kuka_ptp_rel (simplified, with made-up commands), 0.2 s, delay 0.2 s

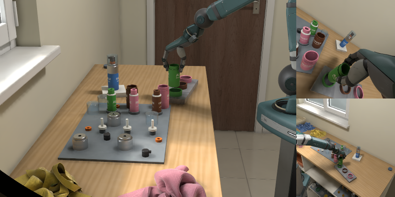R joints 57 -2 123 22 0, 326 -381 936, 0 0 -100, 55 -84 0, 38, tips 16 20 124, 24 73 125, 6 73 125. Torso joints 473. Base. Camera 1145 991 1411, -42 -83 -35, -89 46 -1

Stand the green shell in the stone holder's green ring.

PTP_REL {A1 -0.05, A2 0.04, A3 0.04, A4 -0.07, A5 0.03}
GRIP(23.2)
